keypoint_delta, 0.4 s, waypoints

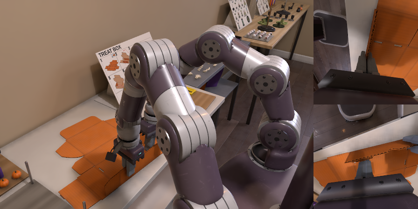R -5 676 763, -10 99 -10, -67 -14 -73, 0. L -69 679 650, -1 100 1, -75 -2 66, 7. Base. Camera 1526, 2 53 85, 100 -4 0

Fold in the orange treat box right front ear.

R500501501501499497501499497 L500504500507501493496500503 B500500500
